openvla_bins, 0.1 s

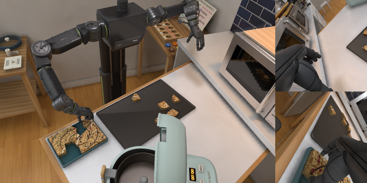R -282 162 1176, 6 82 57, 88 -32 36, 34, tips 13 7 104, 13 70 106, 6 37 55, -9 35 48, -18 34 44. L 340 -284 1287, -5 71 70, -53 -62 58, 81, tips 13 10 103, 18 -89 104, 3 -90 105, -11 -90 102, -24 -88 86. Base. Camera 991, 5 -70 -71

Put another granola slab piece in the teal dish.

128 128 128 128 128 128 98 128 125 128 128 131 128 128 128 128 128 128 128 128 128 128 128 128 128 128 128 128 255 128 128 128 128 128 128 128 128 128 128 128 128 128 128 128 128 128 128
